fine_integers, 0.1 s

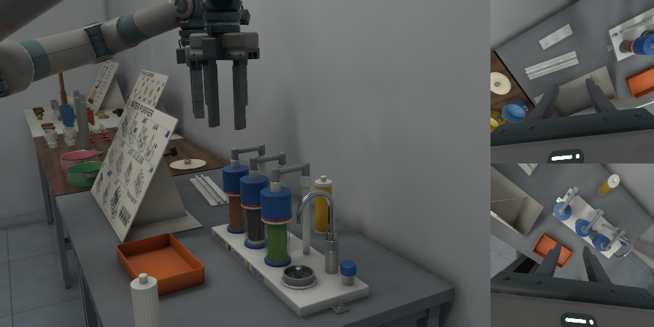R 574 89 283, -1 -1 -100, 73 -68 0, 51. L 535 419 251, 0 0 -100, 1 -100 0, 65. Base. Camera 476 -868 468, 13 95 -27, 99 -15 -4
57371,8877,28286,28786,12513,-177,5130,53540,41944,25120,31394,102,-20,6464,0,0,0

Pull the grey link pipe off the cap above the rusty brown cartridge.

59312,13112,28223,29877,9706,-5,4731,53544,41938,25060,31311,-2161,-56,6464,-3,-2,2
